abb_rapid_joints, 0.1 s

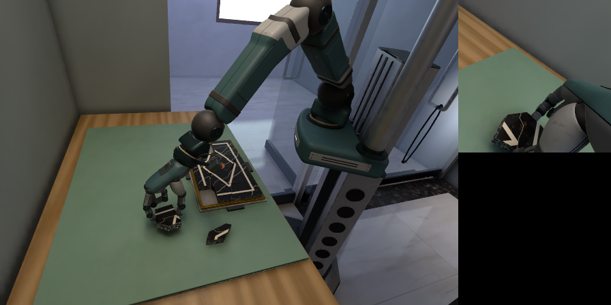R joints -49 41 97 3 20, 457 503 50, -12 17 -98, 83 56 0, 31, tips 16 14 125, 15 76 125, 6 45 63. Torso joints 629. Base. Camera 261 866 515, 13 -82 -56, -97 -23 11
MoveAbsJ [-49.4,41.4,97.4,2.6,19.6], vmax, fine, tool0;
g_MoveTo 30.8;
Set_thumb [15.5,14.3,124.5];
Set_index [14.8,75.5,125.1];
Set_middle [6.4,44.6,63.0];
Set_torso [629.1];
Set_base [0.0,0.0,0.0];

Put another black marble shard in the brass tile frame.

MoveAbsJ [-47.8,36.2,100.4,5.5,18.1], vmax, fine, tool0;
g_MoveTo 15.4;
Set_thumb [16.4,25.4,123.5];
Set_index [15.9,64.8,123.4];
Set_middle [6.4,44.2,63.2];
